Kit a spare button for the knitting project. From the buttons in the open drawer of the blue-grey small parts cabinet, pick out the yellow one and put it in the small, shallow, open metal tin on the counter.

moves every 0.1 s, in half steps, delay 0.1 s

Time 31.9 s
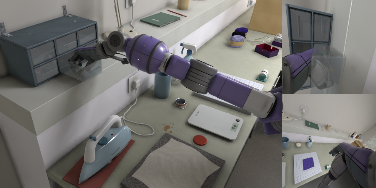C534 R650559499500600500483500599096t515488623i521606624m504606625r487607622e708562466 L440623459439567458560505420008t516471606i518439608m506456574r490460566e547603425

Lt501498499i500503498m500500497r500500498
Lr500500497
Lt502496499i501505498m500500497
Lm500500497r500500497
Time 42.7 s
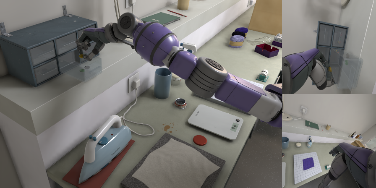C534 R650559499500600500483500599096t515488623i521606624m504606625r487607622e708562466 L451604458435569469557516419008t518470607i518438608m506456568r490459561e548594406

L595498493510500480500e501510438
L596504499510498480500
L595512506510498480500
L595522516511498478500
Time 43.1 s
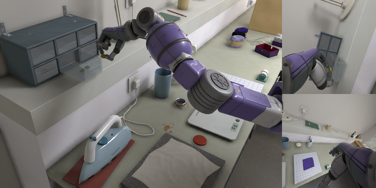C534 R650559499500600500483500599096t515488623i521606624m504606625r487607622e708562466 L470603457444579474559516420008t518470607i518438608m506456568r490459561e547597392

L593534529510500480500
L591544542510500480500
L585554550507500480500
L582558554509498482500
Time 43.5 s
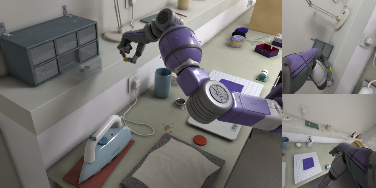C534 R650559499500600500483500599096t515488623i521606624m504606625r487607622e708562466 L490610463455587481561514422008t518470607i518438608m506456568r490459561e546602388

L581558555509498482500
L580558557509500484500
L580558557509500484500
L580558557509500484500
